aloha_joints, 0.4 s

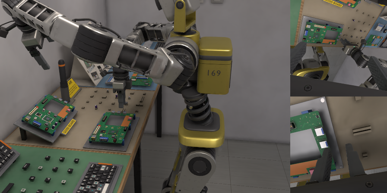R joints 79 46 -99 128 -106 81 -96, 317 -139 915, 0 1 -100, 0 -100 -1, 26. L joints 126 43 -109 73 -36 91 -139, 475 180 1243, -9 -54 -83, 16 -83 53, 110. Torso joints 460. Base. Camera -37 1197 1569, 17 -90 -41, -98 -18 -2
[2.193, 0.752, -1.900, 1.283, -0.625, 1.587, -2.431, 1.00, 1.384, 0.794, -1.724, 2.232, -1.853, 1.422, -1.676, 0.24, 0.460, 0.000, 0.000, 0.000]

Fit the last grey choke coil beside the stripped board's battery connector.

[2.193, 0.751, -1.901, 1.282, -0.625, 1.587, -2.431, 1.00, 1.353, 1.145, -1.757, 2.210, -1.878, 1.321, -2.030, 0.24, 0.460, 0.000, 0.000, 0.000]
